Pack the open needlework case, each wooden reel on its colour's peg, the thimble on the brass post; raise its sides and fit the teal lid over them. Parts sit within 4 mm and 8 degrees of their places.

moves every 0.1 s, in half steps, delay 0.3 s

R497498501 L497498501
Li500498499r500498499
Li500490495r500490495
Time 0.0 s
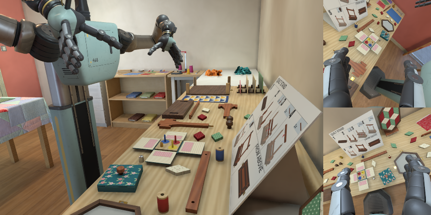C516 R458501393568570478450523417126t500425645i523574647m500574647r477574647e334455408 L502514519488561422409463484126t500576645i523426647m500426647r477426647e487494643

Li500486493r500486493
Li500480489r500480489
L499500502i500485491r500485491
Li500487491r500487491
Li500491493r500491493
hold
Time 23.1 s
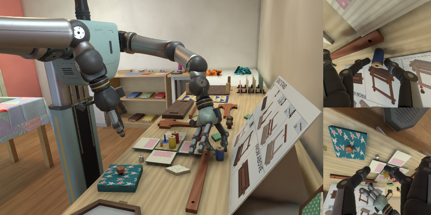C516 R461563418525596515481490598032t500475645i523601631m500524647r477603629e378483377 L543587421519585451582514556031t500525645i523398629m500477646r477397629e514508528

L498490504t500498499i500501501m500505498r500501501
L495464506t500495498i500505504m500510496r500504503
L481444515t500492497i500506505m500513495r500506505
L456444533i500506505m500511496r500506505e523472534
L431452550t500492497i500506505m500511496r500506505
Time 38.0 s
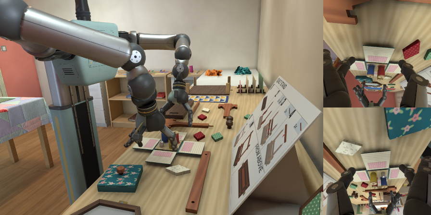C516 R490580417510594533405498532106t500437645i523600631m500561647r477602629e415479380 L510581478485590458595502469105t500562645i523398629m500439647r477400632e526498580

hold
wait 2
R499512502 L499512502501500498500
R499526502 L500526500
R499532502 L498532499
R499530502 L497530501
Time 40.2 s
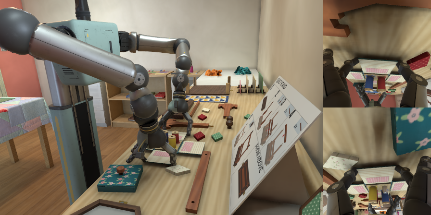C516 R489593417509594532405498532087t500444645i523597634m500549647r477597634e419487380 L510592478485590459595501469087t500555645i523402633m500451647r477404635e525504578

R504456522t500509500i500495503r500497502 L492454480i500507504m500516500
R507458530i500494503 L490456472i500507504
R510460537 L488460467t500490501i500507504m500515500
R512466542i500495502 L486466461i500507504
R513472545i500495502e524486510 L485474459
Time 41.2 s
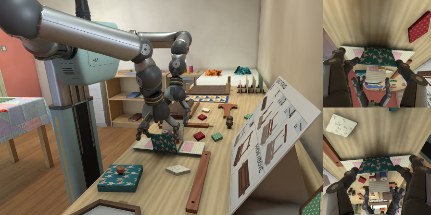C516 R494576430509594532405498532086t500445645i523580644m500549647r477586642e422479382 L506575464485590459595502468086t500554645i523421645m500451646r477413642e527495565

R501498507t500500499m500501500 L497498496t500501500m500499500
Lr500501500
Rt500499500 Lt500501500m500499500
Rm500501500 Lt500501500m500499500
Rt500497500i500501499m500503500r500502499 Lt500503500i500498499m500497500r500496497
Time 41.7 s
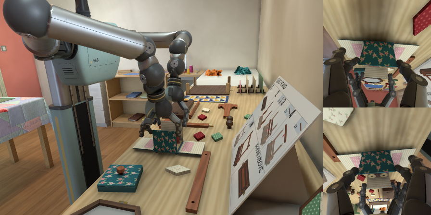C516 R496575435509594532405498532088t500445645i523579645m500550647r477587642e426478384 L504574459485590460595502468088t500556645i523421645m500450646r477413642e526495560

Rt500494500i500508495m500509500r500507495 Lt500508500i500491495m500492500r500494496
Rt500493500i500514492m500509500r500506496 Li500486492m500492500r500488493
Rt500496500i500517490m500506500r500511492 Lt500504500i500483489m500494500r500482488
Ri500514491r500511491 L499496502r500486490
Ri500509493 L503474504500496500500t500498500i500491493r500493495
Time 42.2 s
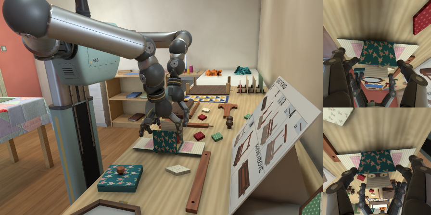C516 R496575435509594532405498532095t500442645i523581643m500554647r477588641e425478384 L504574459485590459595502468096t500559645i523419644m500446647r477418644e526495560

Ri500505495r500504497 L508452506498490499500t500503500i500494495m500495500r500493494
Rt500501500i500503497r500504496 L523450512496474498500t500504500i500496496m500495500
Ri500503498 L539460516496456498500e503482529
Rr500503497 L548478520496448498500m500498500r500497497e501490525
R499494502500498500500 L553488520495446497500e501498525
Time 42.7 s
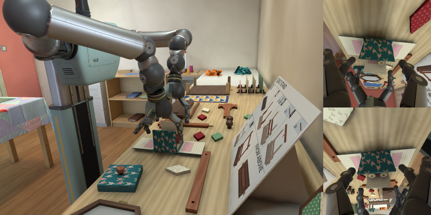C516 R496575435509594532405498532105t500438645i523600631m500560647r477598633e425478384 L505569460486590458596501472107t500563645i523400632m500439647r477401633e526492561

R495474504498494499500 L553494519494446499500r500497497e502504519
R494454508495488497500t500498500m500502500r500501499 L552494518494446499500r500496496e502502510
R483456516489474495500t500495500m500505500 L546494519495450497500i500499500
R472468524484458492500 L543494518497458496500
R470482527480452490500 L540496514498472499500
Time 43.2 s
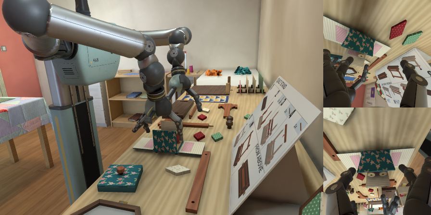C516 R495573435509594532404499530104t500438645i523603629m500560647r477602630e425477384 L519563464509588453598500518115t500567645i523398629m500435647r477400632e527490569

R468494526479450489500 L532498512498486499500
R467500528479448489500 L518498509
R467502528479450489500
R467500528479448489500e525476522 L499498502
R467500528480448490500e526474524
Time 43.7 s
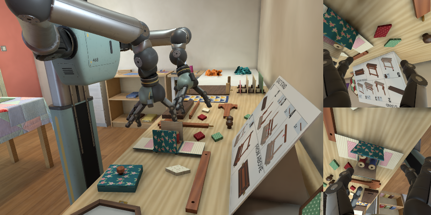C516 R489566441507598520401508492114t500433645i523603629m500565647r477602629e427469386 L531562468525587457587500550115t500567645i523397629m500435647r477400632e527490570

R467502528480450490500e527478525
R466504527479450489500
R466504527480450490500
R467506528480450490500
R466516527479450489500
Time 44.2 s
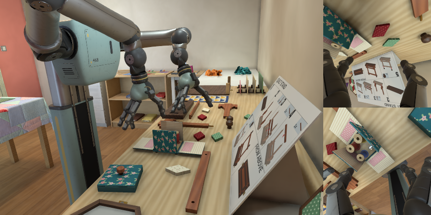C516 R481567448511599504418511444114t500433645i523603629m500565647r477602629e433462392 L532562468525586456587500550115t500567645i523397629m500435647r477400632e527490571

R467526526480452490500
R473542522484460492500e553520536
R480556517488468494500
R488552510493482496500
R495538502
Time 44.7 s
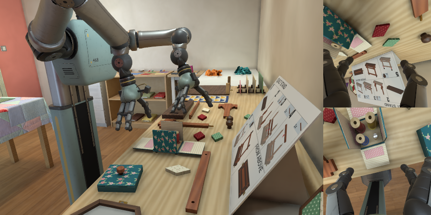C516 R472570455522597492455503411114t500433645i523603629m500565647r477602629e444461400 L532562468525586456587500550115t500567645i523397629m500435647r477400632e527490571

R497520501
hold
R497498501
hold
hold
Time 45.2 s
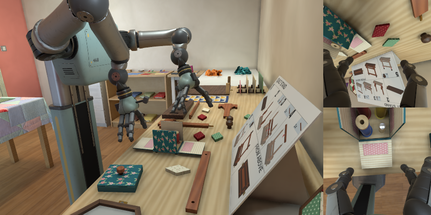C516 R470582457526596490469498405114t500433645i523603629m500565647r477602629e453469405 L532562468525587456587500550115t500567645i523397629m500435647r477400632e527490571

hold
hold
L498498499
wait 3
R499514502
R499528502
R500532500
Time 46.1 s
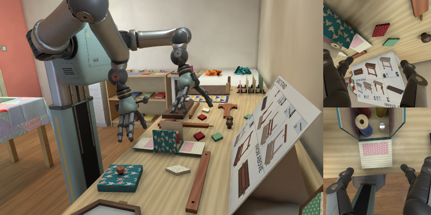C516 R470582457526596490469498405114t500433645i523603629m500565647r477602629e453469405 L532562468525586456587500550115t500567645i523397629m500435647r477400632e527490571

R500530500
R500526500
R497522501t500504500m500499500e501532494
R497518501t500508500m500495500
R497514501t500511500m500492500 L497500501
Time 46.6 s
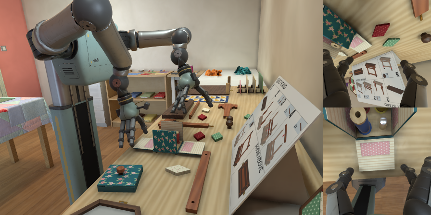C516 R470589457525596490469498405114t500433645i523603629m500565647r477602629e455476405 L532562468525586456587500550115t500567645i523397629m500435647r477400632e527490571

R499508502t500510500m500490500
Rt500508500m500489500
Rt500494500m500495500
Rt500498501i500499501r500499501
Rt500503502i500496503m500491501r500497503
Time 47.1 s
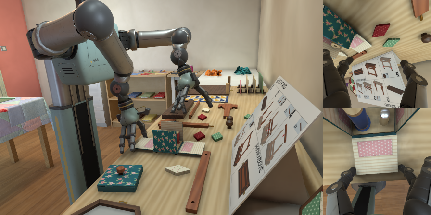C516 R470594457526596490469498405098t500441645i523603629m500557647r477602629e455481404 L532562468525586456587500550115t500567645i523397629m500435647r477400632e527490570

R497496501t500508502i500494505m500487501r500494505
R499490502i500494505r500494505
R500484500t500511500i500494505m500485500r500494505
R502474501i500494505r500494505
R505464498i500493505m500485500r500493505
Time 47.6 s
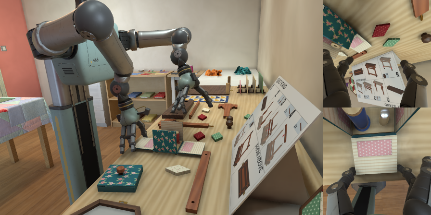C516 R470593457526596490469498405096t500440646i523599632m500554647r477600631e455481404 L532562468525586456587500550115t500567645i523397629m500435647r477400632e527490570

R513458496i500494504r500493504
R519454494m500484500r500493504
R529456492i500496502r500493504
R534460491i500496502r500493504
R539466489i500496502r500493504
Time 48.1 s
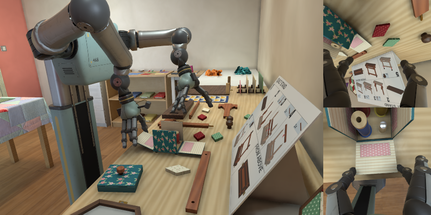C516 R472586456526596490469498405095t500441645i523590639m500554647r477590639e453475403 L532562468525586456587500550115t500567645i523397629m500435647r477400632e527490570

R542476488i500495502
R542482488
R537488490i500495502m500484500e496492500
R527494491
R518498496t500507501m500488500
